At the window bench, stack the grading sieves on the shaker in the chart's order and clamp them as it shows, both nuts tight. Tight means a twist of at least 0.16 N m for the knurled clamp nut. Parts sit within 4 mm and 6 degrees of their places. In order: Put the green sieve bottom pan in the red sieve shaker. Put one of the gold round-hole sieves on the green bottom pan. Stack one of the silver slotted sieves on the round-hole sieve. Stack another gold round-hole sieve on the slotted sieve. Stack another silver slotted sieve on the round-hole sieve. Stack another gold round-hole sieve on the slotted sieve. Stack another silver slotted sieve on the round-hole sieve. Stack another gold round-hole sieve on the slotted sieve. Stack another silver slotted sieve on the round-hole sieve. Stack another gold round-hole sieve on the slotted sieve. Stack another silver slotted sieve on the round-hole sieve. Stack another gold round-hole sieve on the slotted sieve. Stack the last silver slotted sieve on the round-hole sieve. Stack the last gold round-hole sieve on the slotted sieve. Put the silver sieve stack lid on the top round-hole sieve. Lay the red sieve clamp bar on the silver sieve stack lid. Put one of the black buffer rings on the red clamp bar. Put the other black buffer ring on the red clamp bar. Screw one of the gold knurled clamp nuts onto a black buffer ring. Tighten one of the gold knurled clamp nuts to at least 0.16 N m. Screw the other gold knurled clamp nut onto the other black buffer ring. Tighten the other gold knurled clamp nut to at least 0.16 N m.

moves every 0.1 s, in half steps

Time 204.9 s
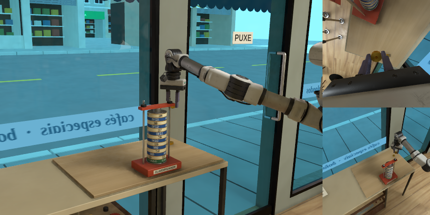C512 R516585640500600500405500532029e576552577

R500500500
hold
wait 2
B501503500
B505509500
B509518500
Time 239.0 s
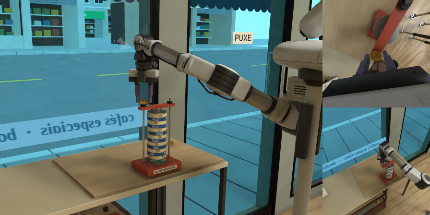C512 R484570587500600500599500487038e552539533

R500498500500386500500
R500502500500396500500
R500500500500424500484
R500500500500462500500
hold
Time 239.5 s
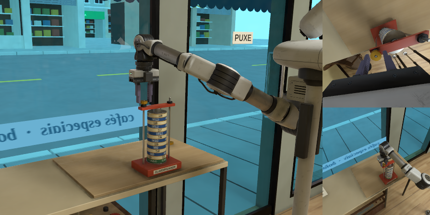C512 R484570587500600500587500550038e552539533

hold
R500500500
hold
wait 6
R500500500500536500500
R500500500500572500500
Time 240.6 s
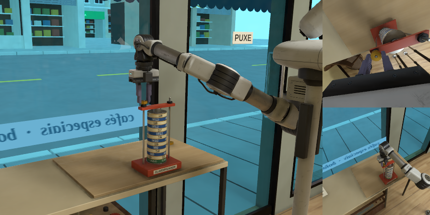C512 R484570587500600500590500543029e552539533

R500500500500600500500
R500500500500612500500
R500500500500620500500
R500500500500620500500
R502500500500620500500
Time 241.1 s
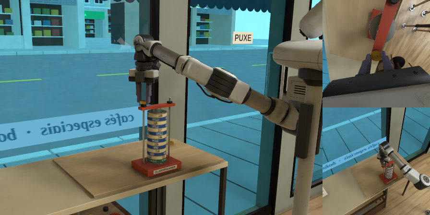C512 R484570587500600500586500449029e550542533

R502500500500620500500
R502500500500622500500
R502500500500622500500
R502500500500620500500
R502500500500620500500
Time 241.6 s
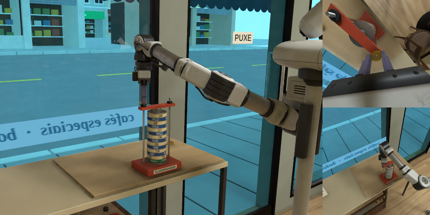C512 R484570587500600500498500400029e549545533

R502500500500620500500
R502500498498620500500
R502500498498620500500
R502500498500620500500
R502500500500622500500e502498498
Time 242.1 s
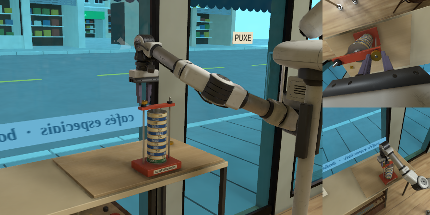C512 R484570587499600500412499453029e548547533

R500500498500622500500
R500500498498620500500
R500500498498620500500
R500500498500620500500
R500500500500620500500e500500498
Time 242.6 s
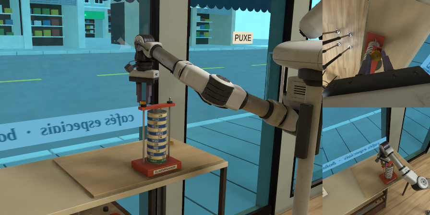C512 R484571587499600500416499555029e548548533

R500500500500620500500e506488498
R500500498500620500500
R500500498500620500500
R500500500500620500500
R500500500500610500500
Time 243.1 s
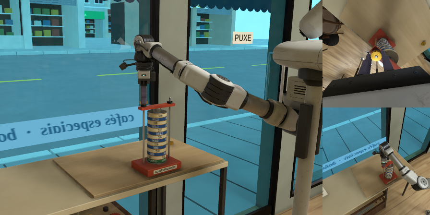C512 R484571587500600501506499600029e548548533

R500500500500592500500
R500500500500556500500
hold
R500500500500504502500
hold
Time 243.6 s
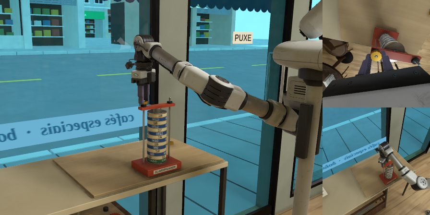C512 R484571587500600501548499588029e548549533

R500500500500500500500
hold
hold
R500500500500500500515
R500500500500500500509
hold
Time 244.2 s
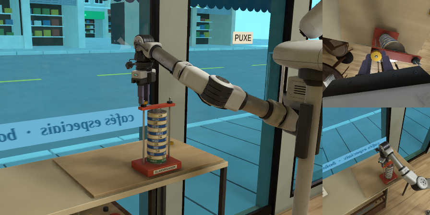C512 R484571587500600501548499588029e548549533

hold
R500500500500494500500
R500500500500464500500
R500500500500430500500
R500500498500402500500
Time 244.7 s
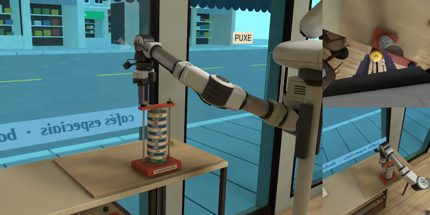C512 R484571587500600501526499597038e548548533

R500500498500388500500
R500500500500382500500
R500500500500380500500
R500500500500380500500
R500500500500378500500
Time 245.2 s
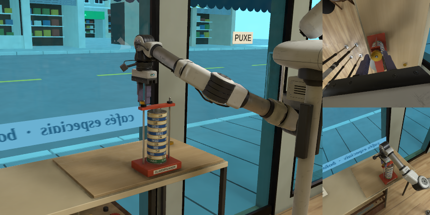C512 R484571587499600500431500572038e549546533

R500500500502378500500
R500500500502380500500
R500500500500380500500
R500500502500380500500
R500500500500380500500
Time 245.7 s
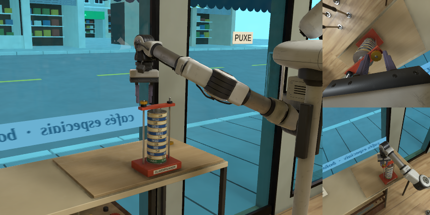C512 R484571587500600499403499474038e550543533

R500500500500380500500
R500500500500380500500
R500500502500380500500
R500500500500380500500e502496500
R500500500500380500500
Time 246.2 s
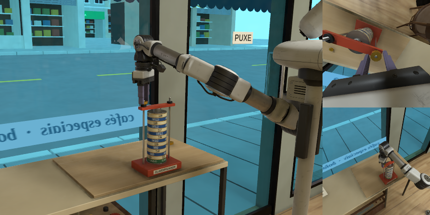C512 R484571587500600499475499403038e551540534

R500500500500380500500
R500500500500378500500e504492500
R502500500500378500500e498508496
R500500500500380500500
R500500500500380500500
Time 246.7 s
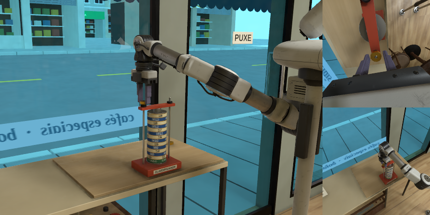C512 R484571587501600500573499431038e551540533

R500498500500380500500e498504498
R502500500500380500500
R500502500500382500500
R498500500500390500500e504492502
R500498500500408500483e498502500
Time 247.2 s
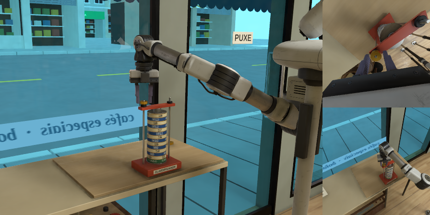C512 R484571587500600500596500527038e552539533

R500500500500444500500
R500502500500478500500
hold
hold
hold
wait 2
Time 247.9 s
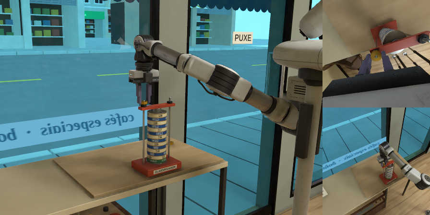C512 R484571587500600500587500550029e552540533

R500500500500534500500
R500500500500570500500
R500500500500598500500
R500500500500610500500
R500500500500616500500
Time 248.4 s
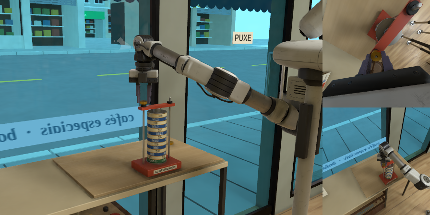C512 R484571587500600500598500481029e551542533

R500500500500616500500
R500500500500616500500
R500500500500616500500
R500500500500618500500
R500500500500618500500
